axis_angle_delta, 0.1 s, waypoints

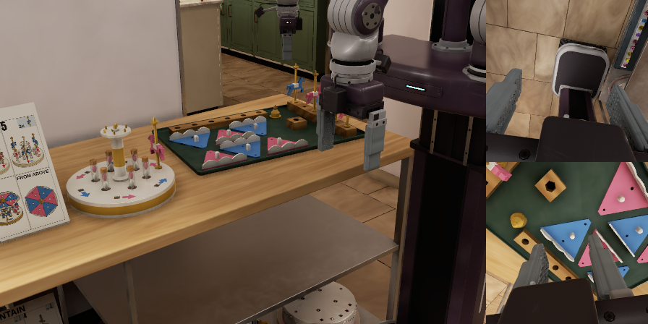R -74 -604 1060, 1 1 -100, 61 79 1, 46. L 439 167 1107, 0 0 -100, 0 -100 0, 94. Base. Camera 1074 770 1466, -53 -75 -40, -81 58 -2

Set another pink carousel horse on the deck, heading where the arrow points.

right position: -3.3 -0.5 -0.3; rotation: -0.01 0.04 -1.00 13.4
left position: 0.1 0.0 0.0
base: 0.0 0.0 0.0
